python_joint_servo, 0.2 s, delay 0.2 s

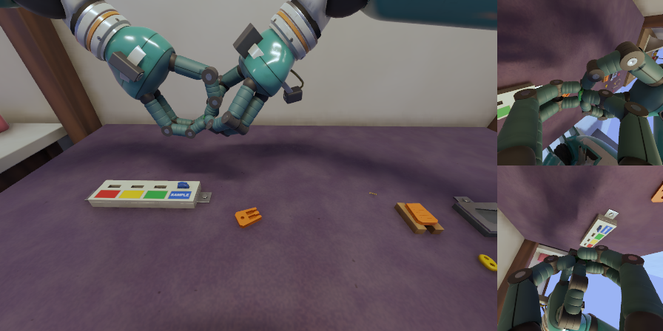R joints 71 39 -57 92 -86 56 35, 478 60 120, -1 71 -71, -93 -26 -25, 8, tips 0 -15 129, 12 5 130, -12 15 131. L joints 76 60 -72 98 -60 46 -54, 475 59 121, -1 -72 -70, 1 -70 72, 1, tips 0 11 129, 12 -7 131, -12 -8 130. Torso joints 473. Base. Head 0 36. Camera 196 1 240, 81 0 -59, 0 -100 0
right.servo_j([1.239, 0.679, -0.996, 1.609, -1.503, 0.977, 0.603])
right.gripper.move(0.008)
right.move_thumb(0.000, -0.015, 0.129)
right.move_index(0.012, 0.005, 0.130)
right.move_middle(-0.012, 0.015, 0.131)
left.servo_j([1.333, 1.055, -1.262, 1.708, -1.054, 0.809, -0.941])
left.gripper.move(0.001)
left.move_thumb(0.000, 0.011, 0.129)
left.move_index(0.012, -0.007, 0.131)
left.move_middle(-0.012, -0.008, 0.130)
torso.move(0.473)
base.move(0.000, 0.000, 0.000)
head.move(0.001, 0.629)

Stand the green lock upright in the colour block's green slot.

right.servo_j([1.238, 0.681, -0.996, 1.609, -1.501, 0.978, 0.602])
right.gripper.move(0.000)
right.move_thumb(0.000, -0.013, 0.128)
right.move_index(0.012, 0.004, 0.130)
right.move_middle(-0.012, 0.010, 0.129)
left.servo_j([1.335, 1.054, -1.264, 1.710, -1.057, 0.808, -0.938])
left.gripper.move(0.000)
left.move_thumb(0.000, 0.008, 0.127)
left.move_index(0.012, -0.004, 0.129)
left.move_middle(-0.012, -0.006, 0.129)
base.move(-0.005, 0.047, 0.000)
head.move(0.000, 0.626)
